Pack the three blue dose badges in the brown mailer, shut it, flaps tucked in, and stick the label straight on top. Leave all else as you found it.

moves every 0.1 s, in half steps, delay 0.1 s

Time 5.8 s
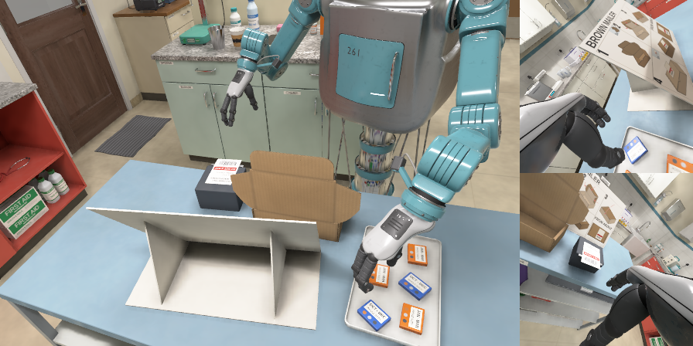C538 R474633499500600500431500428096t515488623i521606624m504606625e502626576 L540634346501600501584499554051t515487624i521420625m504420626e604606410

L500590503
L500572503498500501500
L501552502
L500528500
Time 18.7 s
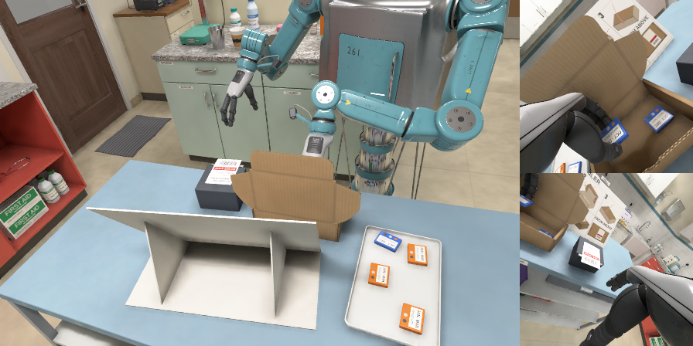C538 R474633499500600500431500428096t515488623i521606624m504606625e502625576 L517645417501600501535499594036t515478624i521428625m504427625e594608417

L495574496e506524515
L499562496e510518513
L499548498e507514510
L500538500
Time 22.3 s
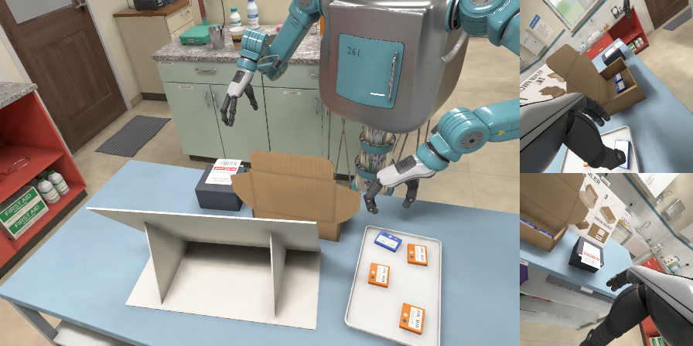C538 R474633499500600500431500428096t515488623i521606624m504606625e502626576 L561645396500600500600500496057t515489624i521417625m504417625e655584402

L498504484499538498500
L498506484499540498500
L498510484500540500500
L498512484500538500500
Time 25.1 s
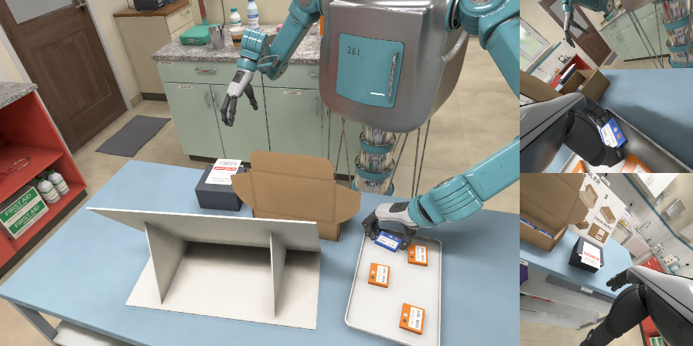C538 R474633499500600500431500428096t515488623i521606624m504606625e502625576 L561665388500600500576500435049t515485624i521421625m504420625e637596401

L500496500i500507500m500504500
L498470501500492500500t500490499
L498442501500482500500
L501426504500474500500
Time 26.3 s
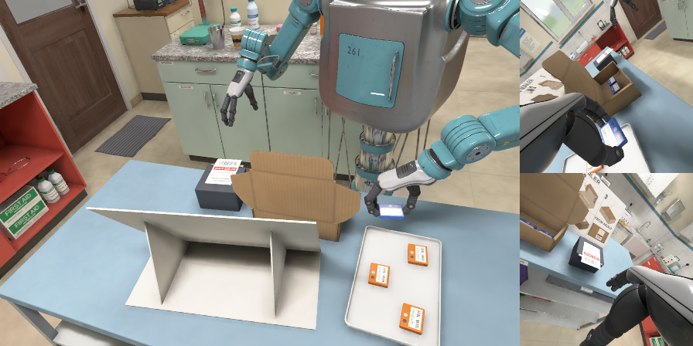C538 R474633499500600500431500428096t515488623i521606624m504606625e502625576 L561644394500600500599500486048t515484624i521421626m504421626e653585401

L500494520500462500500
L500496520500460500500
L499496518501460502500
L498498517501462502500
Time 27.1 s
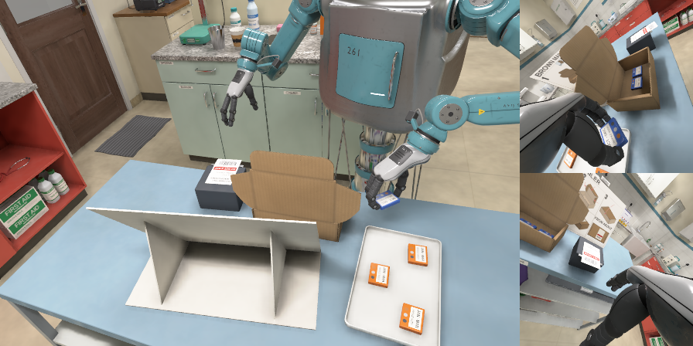C538 R474633499500600500431500428096t515488623i521606624m504606625e502626576 L560643402500600500591500542048t515484624i522421626m504421626e655587403

L477498520500462500500
L470498520500460500500
L460498520500462500500
L447500520500462500500
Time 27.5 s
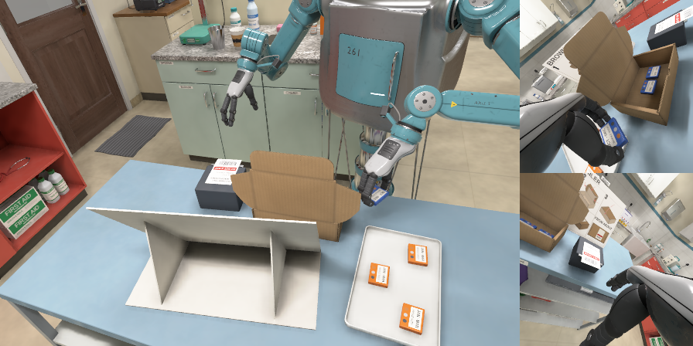C538 R475633499500600500431500428096t515488623i521606624m504606625e502626576 L554642406500600500575500566048t515484624i522421626m504421626e646594402

L437500520499462498500e395540507
L427500520499462498500e385534514
L420502520500462500500e382530523
L420512520500462500500
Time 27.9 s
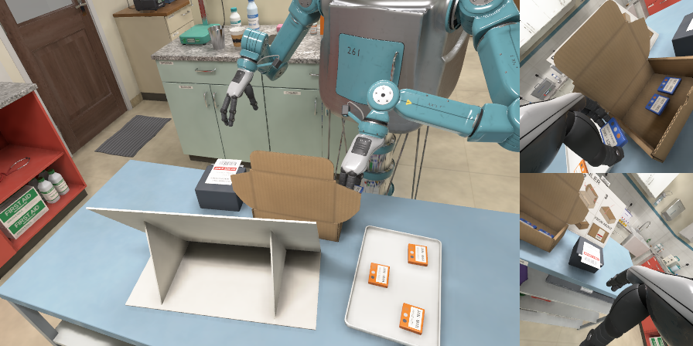C538 R474633499500600500431500428096t515488623i521606624m504606625e502626576 L540642410500600500554500584048t515484624i522421626m504421626e625603404

L427528520500466500500
L450554513498478501500
L474574505498488501500
L492576499
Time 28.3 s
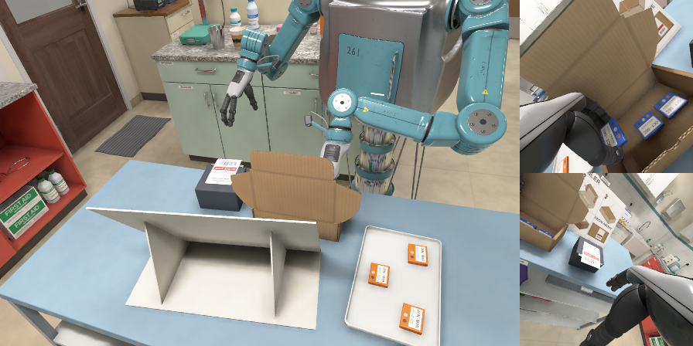C538 R474633499500600500431500428096t515488623i521606624m504606625e502625576 L527650413500600500535500594048t515484624i522421626m504421626e605609412

L499564498
L500550497e505510506
L502538499
L502522499
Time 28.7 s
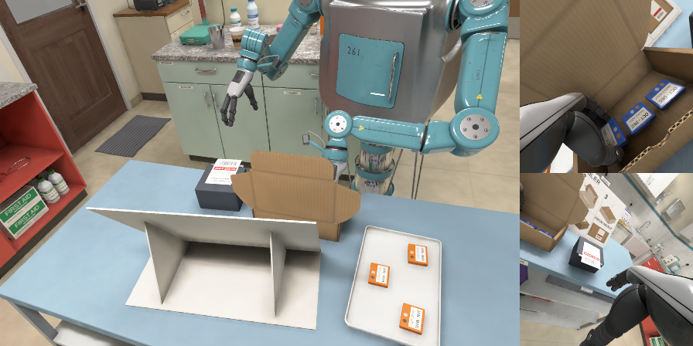C538 R474633499500600500431500428096t515488623i521606624m504606625e502626576 L526663413500600500534500594048t515484624i522421626m504421626e605613415

hold
hold
R496494465493496490500t500502501i500498501m500497500 L500498500t501492499i499505499m500503499
R492490429486494481500t500508501i500492501m500492500 L500494500t500497500i500502500m500501500
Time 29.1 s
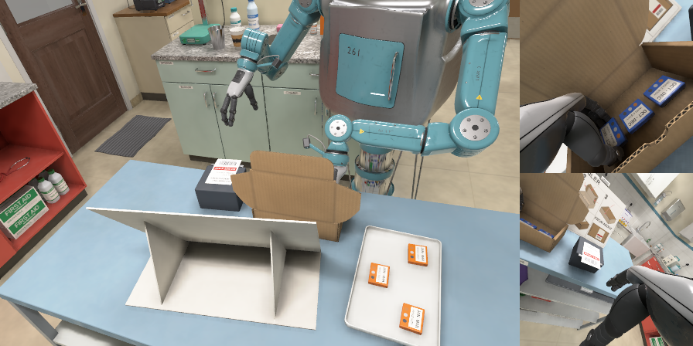C538 R475633498501600500431500428096t515488623i521606624m504606625e502626576 L526665413500600500534500594048t515484624i521421626m504421626e606614416

R487486407482492476500t500511501i500489501m500488500 L499484498t500501500i500499500m500499500
R487484400481490474500t500512500i500488500m500488500 L500468500t500501500i500499500m500499500
R489484398481490474500t500512500i500489500m500488500 L501442502t500502500i500498500m500498500
R490484397480490473500t500512500i500489500m500488500 L503420500t500502500i500497500m500497500
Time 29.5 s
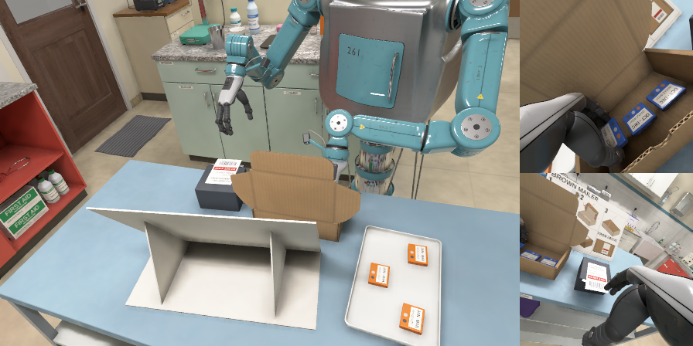C538 R473630478519597488436503423075t515501624i521591625m504592625e497626560 L526660413500600500534500594051t515486624i521420626m504420626e606613415

R489484396480492473500t500514500i500488500m500488500 L518410497502498506500t500504500i500496500m500496500e512472473
R487486397478492474500t500512500i500489500m500488500 L536416495506498515500t500504500m500498500e540476467
R489486396478490474500t500511500i500489500m500489500 L557440490508496524500i500499500
R489486396480490473500t500503500i500497500m500499500 L572466486510494530500
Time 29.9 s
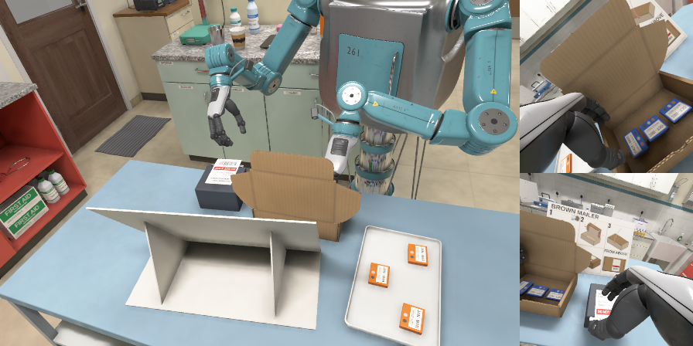C538 R471627458537590478441504419048t515515624i521579626m504579625e495624542 L530644412494600502534500594058t515489624i521416626m504416626e609608410

R489486396480492473500t501515497i500489498m500495499 L576478485511494534500
R490488397478492474500t500501500i500498500m500497500e486458435 L575480484511496534500
R490488400479492476500t500506499i500494499m500496499e472446449 L566472475511496534500
R488490404480494477500t499496501i500503500m500499500e469438448 L556464468511494534500
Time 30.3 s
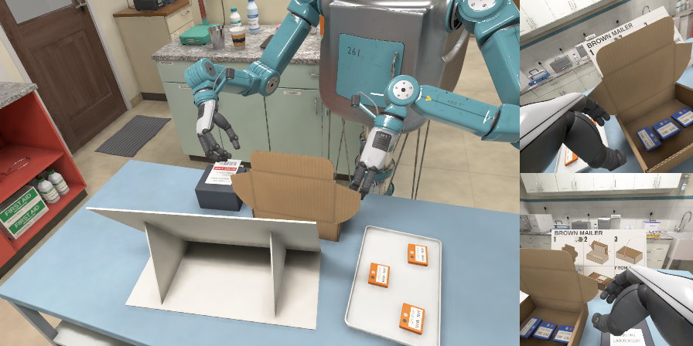C538 R470623433558575468450503414030t515525624i521569625m504572625e492617526 L546636409467594509530501596059t515490624i521416626m504416626e635607407

R486492415483496478500i500502500e482442443 L543456458511494534500
R490494433487496482500i500503501e497448442 L532450449509496536500
R496498461491498492500 L518450447509496536500
Rt500499500 L503456448511494534500
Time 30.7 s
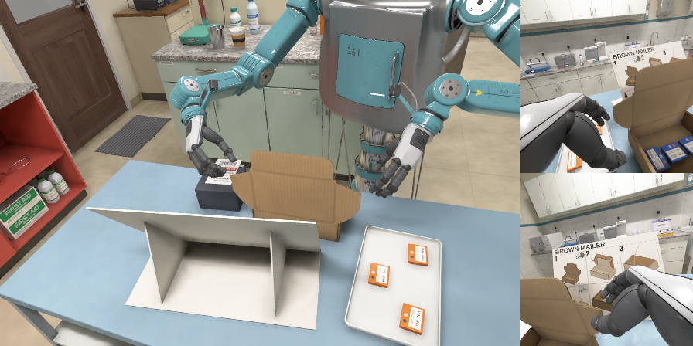C538 R469621417570562464454501411033t515523624i521571625m504571625e488604513 L554626400444582514526502597059t515490624i521416626m504416626e658595407

L480472453510494533500
L461488462507496530500
L458498471507496522500
L467502480505498516500e477522500
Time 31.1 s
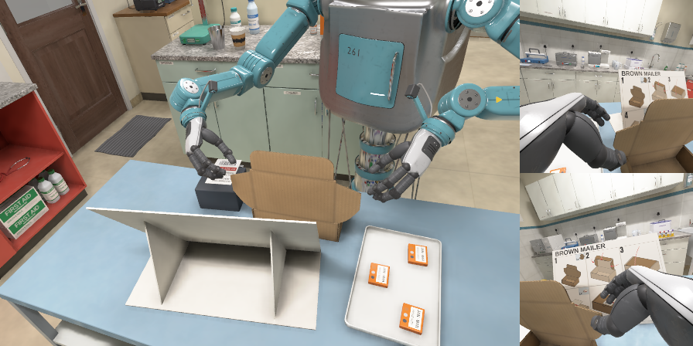C538 R469621416570562463454500411034t515522624i521571626m504571625e488603512 L548621391427566517522500598059t515490624i521416626m504416626e662591408

L480500490502498509500
hold
R500500500
hold
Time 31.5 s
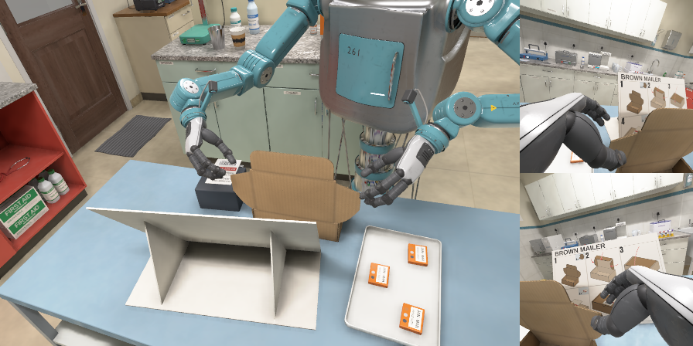C538 R469621416570562463454500411034t515522624i521571626m504571625e488603512 L544620389423562517521500598059t515490624i521416626m504416626e659594408

R502500499t500502500i500497500m500498500 L498502501t500497500i500502500m500503500
R511510494t500504500i500494500m500496500 L491508502t500495500i500504500m500505500
R522518489t500504500i500494500m500496500 L484514502t500495500i500505500m500505500
R528524487t500504500i500494499m500496500 L481516504500502500500t500495500i500505500m500505500
R528522487500498500500t500503500i500494499m500496500 L479516506t500496500i500505500m500506500
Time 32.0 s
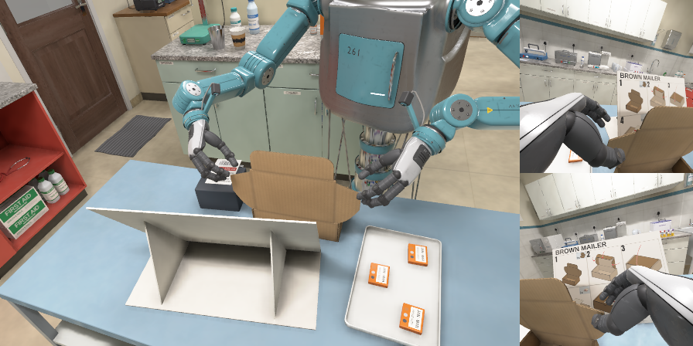C538 R470622415570562463454500411028t515525624i521567626m504568625e490604512 L543622389423562517521500598053t515487624i521419626m504420626e658597408

R523520488t500503500i500495500m500496500 L479516506t500496500i500505500m500506500
R520518490t500504500m500496500 L481516504t500496500i500506500m500506500
R512512493t500504500i500496500m500496500 L481516504t500496500i500506500m500506500
Rt500504500i500495500m500496500 L482514503t500496500i500506500m500506500
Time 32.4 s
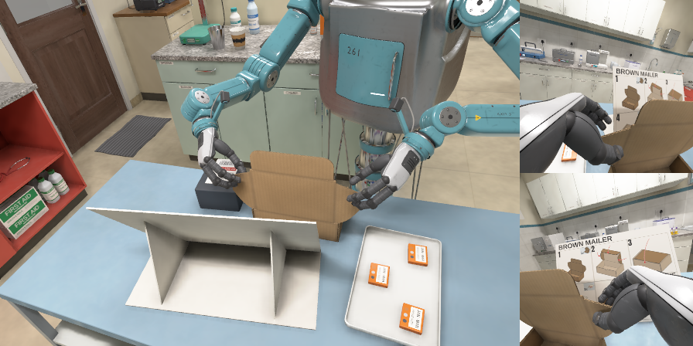C538 R476627412570562464454500411017t515529624i521560625m504563625e493606511 L538625390423562517522500598040t515481624i521426626m504428626e653601409

Rt500504500i500495500m500496500 L488510504t500496500i500506500m500506500
R500500500t500504500i500495500m500496500 Lt500496500i500506500m500506500
Rt500504500i500495500m500495500 Lt500495500i500506500m500506500
Rt500504500i500496500m500495500 Lt500495500i500506500m500506500
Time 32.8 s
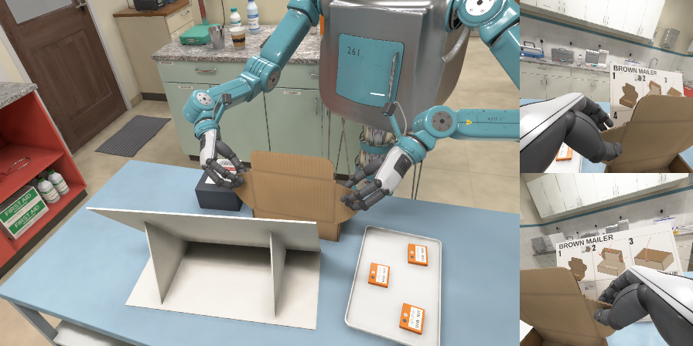C538 R476628412570562464454500411007t515534624i521554625m504558625e493606511 L536627391423562517522500598027t515477624i521434626m504435626e651604409

Rt500504500m500495500 Lt500495500i500506500m500506500
Rt500501500m500498500 Lt500495500i500506500m500506500
Rt500505498i499495498m500499499 Lt500495500i500507500m500506500
Rt501511496i499491497m500498498 Lt500495500i500507500m500506500
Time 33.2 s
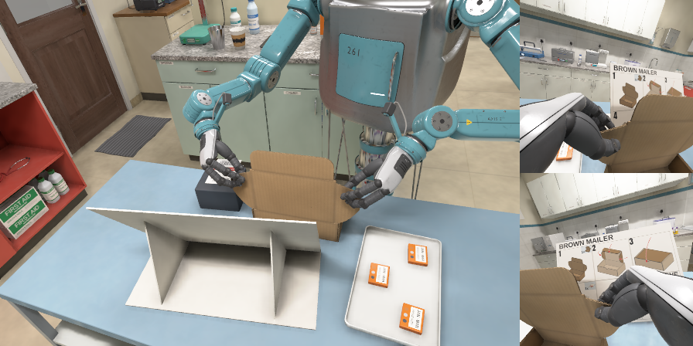C538 R476628412570562464454500411001t515537625i521552626m504553626e493606511 L536628391423562517522500598015t515472625i521440626m504442626e651604409

Rt502516494i499489495m500496497 Lt500495500i500506499m500505499
Rt502515495 Lt500494500m500503499
Lt500494500
Lt500496499i500502500m500502499
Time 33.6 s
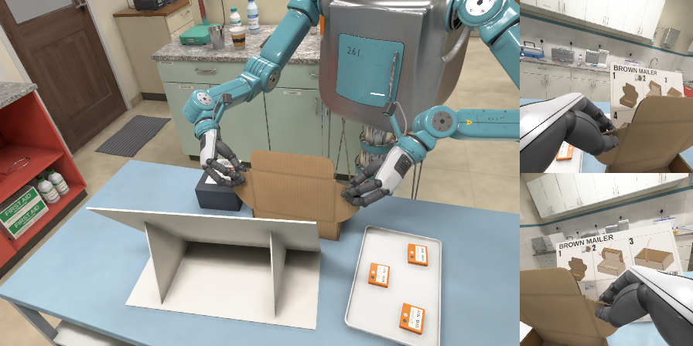C538 R477628412570562464454500411000t515538624i521550625m504553624e493607511 L536628391423562517522500598002t515465625i521449625m504448626e651604409

Ri499489496 Lt501491497i499506498m501505498
Lt501486494i499510495m501507496
Lt501485494i499510495
R500500500500502500500 Lt501484494i499510496m500507497
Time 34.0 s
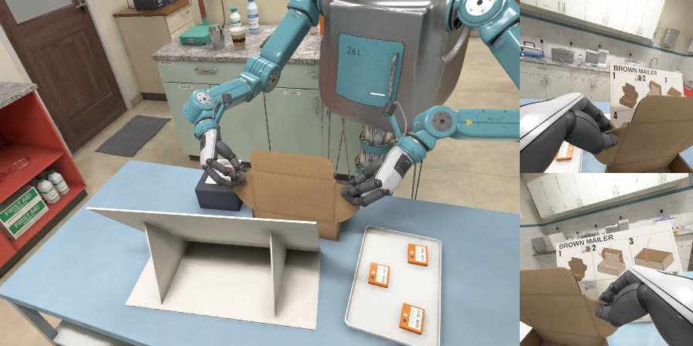C538 R476628412570562464454500411000t515538624i522551626m504553624e493607511 L536628391423562517522500598000t515464624i521451625m505449625e651604409

R501500504499514498500 L502500503500488503500t501485495i499509497
R502502509498526497500e508544541 L503500508500472503500
R504502512498534497500t501513496i498490496m500496499e505548554 L502500513501464504500t501486495
R504502512498536497500i498491496e504542555 L502500513501462504500i498508497
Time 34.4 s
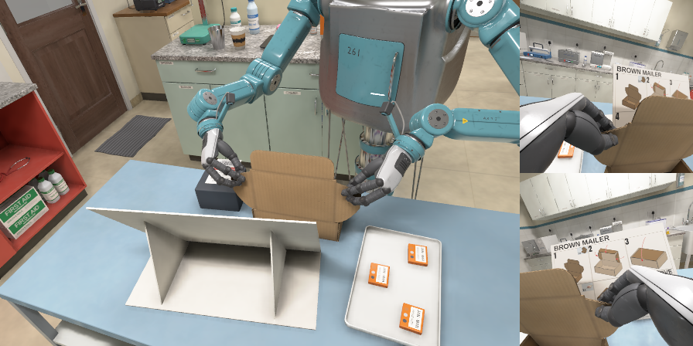C538 R477628412567561457446500416000t515538624i522550626m504553624e494611515 L536628391421561510513500599000t515464624i522451625m504449626e650607411

R507502512496536495500e506536551 L501502512499462506500
R508502511496536495500e511532544 L500502513499462506500
R511502512496536495500e518532537 L499502516499462506500
R513504510495536496500e530534527 L498502517499462506500
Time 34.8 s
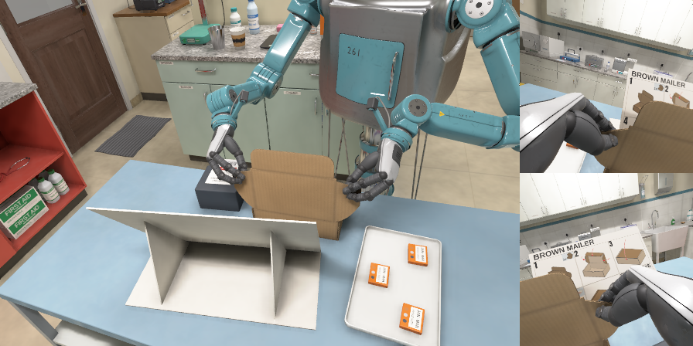C538 R477628414554558439426500433000t514538624i521550625m503554626e495619525 L536627393419558488485500599000t514464624i521452625m504449626e642618418

R514504512495536496500e540536520 L496502518499462506500t504486495i499506497
R517504512494536495500t503512496m501493497e546534515 L496504521498464507500
R520504510494538495500e550532510 L492504523496464508500
R523504510491538494500e555530506 L490504523496464508500
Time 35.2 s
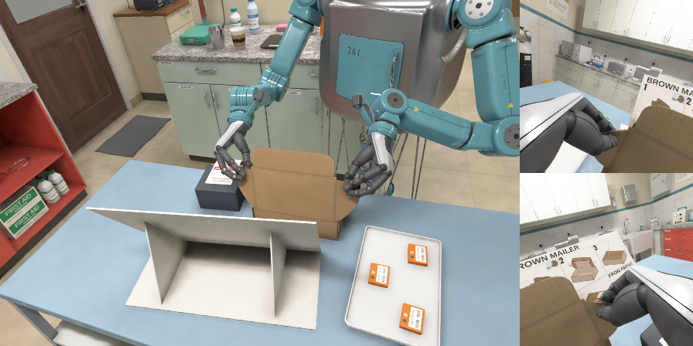C538 R479628417537554425411499455000t514539624i521551625m503555626e502626531 L537628396423554466459500591000t514465624i520452625m504449626e631626426

R527506510489536496500e562530503 L485504524494464509500
R530506507488534497500e567528500 L480504527493466510500e432528563
R539508506488530497500e566524498 L475506534492470509500
R545510506489526496500t503510497i499488496e558520501 L473508538493474508500
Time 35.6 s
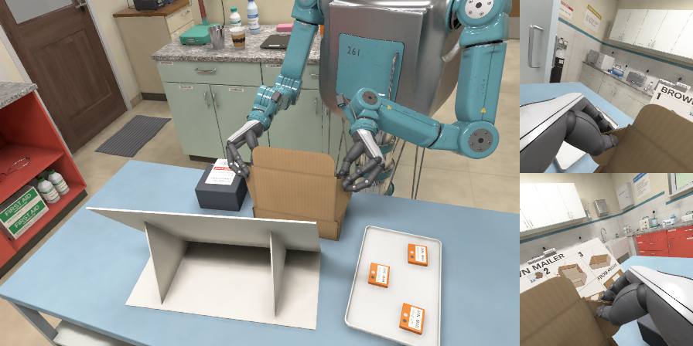C538 R481628419519549415403499478000t514540624i521552626m504555626e514632532 L536628399431548446439500579000t515464624i520452625m504450625e618632437

R542514516493516498500e536514515 L480514540495484506500i500507497m500503499
R534522525496506498500t501510496i499487495m500497498e511510534 L491522544
R527532532e490508547 L499532546e510514540
R524540532502494499500e478504551 L502540543502508499500e522520549
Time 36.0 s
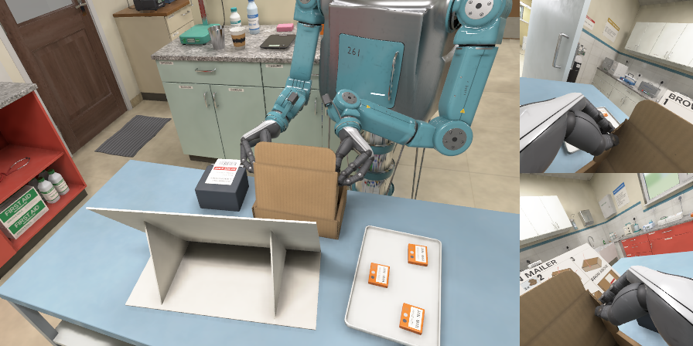C538 R488630424504542409400499495000t516539624i520555627m504553625e522636536 L534630407439542432425500567000t517465624i521450625m504451625e611634445

R520548530e476502551 L504546539t500486496i499510496
R516554525503492498500t501513496m500499500e486502545 L504550532500510497500
R513558520503492498500e499502538 L505554524
R510558517503492498500 L504556519503508498500
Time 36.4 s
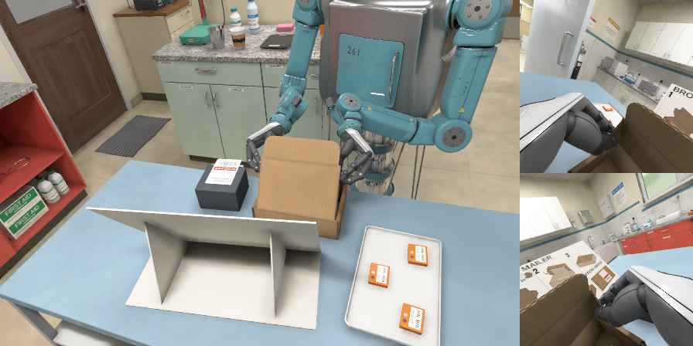C538 R490637432506541409400499493000t515537624i520553626m504551624e518636547 L537637415438541433427500568000t516465625i521450625m504452625e616637453

R508556514 L502554516503508498500
R506552511504494499500 L500548513503508498500
R505534504 L498532507
hold
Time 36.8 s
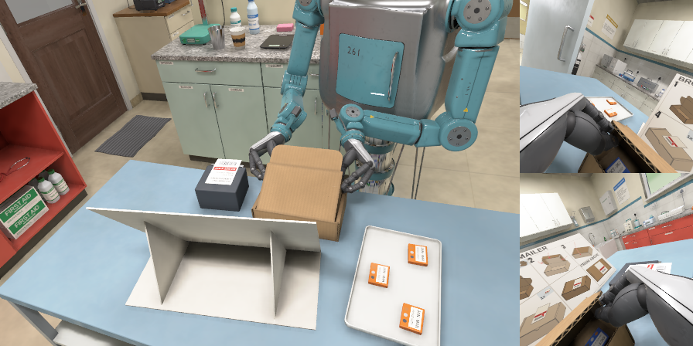C538 R491647435509541409400500490000t515536625i520552626m504551624e520637553 L539647418436541435429500570000t515466625i521451625m504452625e621638456

Lt502484495i499508497m500501499
hold
Rt501511496i500492497 Lt502488497i500506498
R504510499t500504499i500497499 L495510504t501496499i500502499m500501500
R503510500t500499500i500501500m500501500 L496508505t500501500i499500500m500500501
R504510502t500499500i499501501m500502500 L499508506t500502500i499499500m500499500
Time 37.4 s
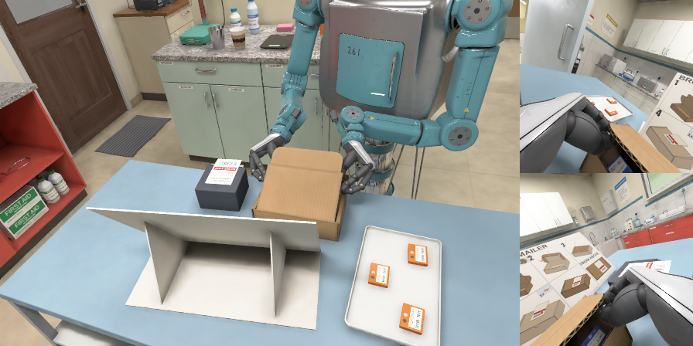C538 R491648436509541409401500490001t515536625i521552626m504551624e520637553 L539648418436541435429500570000t515466625i521450626m504451625e621638456

R502508503t500499500i499502501m500503500 L499508506t500502500m500498500
R501508504t500498500i499502500m500503500 L503506508i500498500m500497499
R497506510t500495499i500505499m500507500 L507504510500504497500t500505499i500492500m500491500
R489500528503498500500t500491499i500508497m500514501 L527498512499508496500t500508499i500486498m500484500
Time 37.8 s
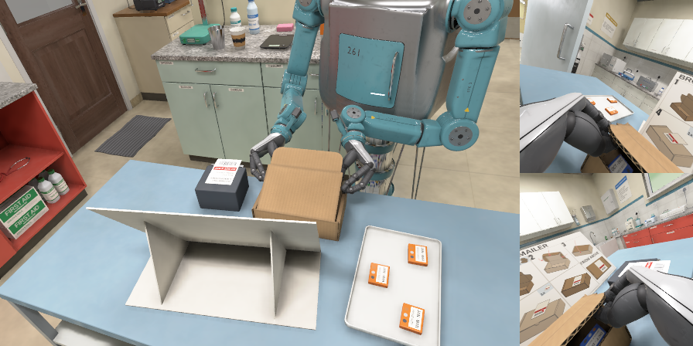C538 R492648436510542410401500489005t515534625i520556627m504553623e520637554 L540648419436542436429500571004t515469625i520449626m504451624e622639456

R476492545505496504500t500493500i501515498m500516502 L546490511500512493500t500512500i501483498m500478501e560500497
R460478547508490511500t500497500i501510499 L552484493499522488500t500515500i501479500m500477501e580494487
R450466540513484518500i501503500m500502501 L545482474496530485500t501516500i501480501m500481501
R466458535517480520500t500501500i501498500m500498500e407448540 L530484463495534484500t501516500i500483501m500485501
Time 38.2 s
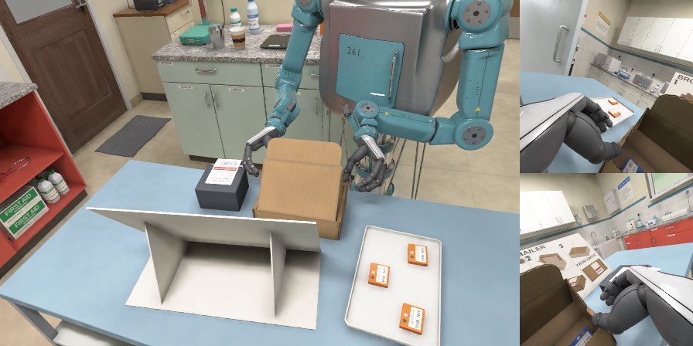C538 R487646444512545411401497485027t515526625i520569625m504569625e513634562 L548646421432545442436503577037t515481625i521430625m504428625e633638455

R494456532518478521500e419446536 L514486462495536484500t500509500m500492500
R514454532520476523500 L504488465496536485500t500503500
R520454530520476523500m500499500 L499490466498534484500t500499500
R524452525520478523500 L498492464497534482500
